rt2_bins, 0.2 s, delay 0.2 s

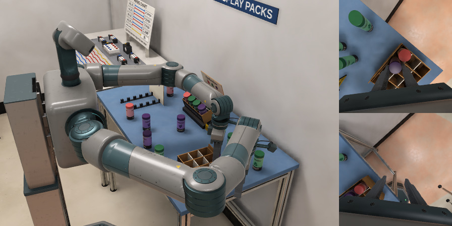R 565 -376 141, 0 0 -100, -63 -78 0, 66. L 586 -151 96, -1 0 -100, -58 -82 0, 41. Base. Camera 24 -1156 1025, 28 80 -53, 94 -33 0

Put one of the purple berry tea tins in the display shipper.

0 128 128 128 128 128 128 123 128 128 128 128 128 130 145 128 128 128
